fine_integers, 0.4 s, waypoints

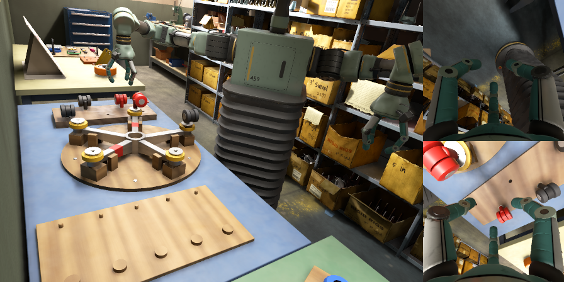R 124 -594 185, 0 -1 -100, -30 -95 1, 72, tips 0 -44 146, 38 22 147, -38 22 146. L 364 356 220, 0 0 -100, 61 -79 0, 52, tips 0 34 147, 29 -17 147, -30 -17 147. Base. Camera 1223 77 523, -88 -20 -42, -28 95 12
12427,-59354,18517,30915,-4813,-14,7222,0,-4421,14622,3784,2221,14669,-3828,2217,14623,36434,35610,22029,29730,10113,11,5171,0,3389,14662,2895,-1670,14655,-2992,-1670,14692,0,0,0

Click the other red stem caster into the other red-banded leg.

4330,-64742,14050,30928,-4382,-1,7280,0,-4446,14626,3808,2246,14673,-3862,2227,14627,36440,35626,22001,29845,10012,37,5163,0,3349,14660,2911,-1669,14651,-2987,-1656,14698,5,16,10
